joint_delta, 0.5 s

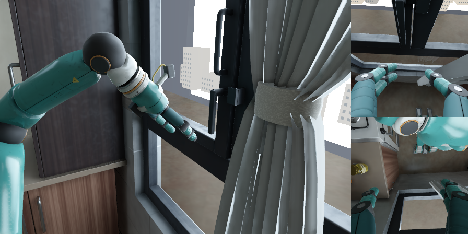R joints 33 140 36 107 -26 107 139, 261 -242 1243, 0 0 -100, 0 100 0, 126, tips 0 -75 146, 12 74 147, -12 74 147. L joints 28 125 42 104 -70 87 -50, 437 325 1303, 69 1 -72, 0 -100 -1, 57, tips 0 41 146, 12 -33 147, -12 -33 147. Torso joints 423. Camera 149 -112 1504, 51 80 -31, 85 -53 2

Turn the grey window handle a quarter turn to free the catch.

L494442476524346364499487t500491500i500503500m500503500
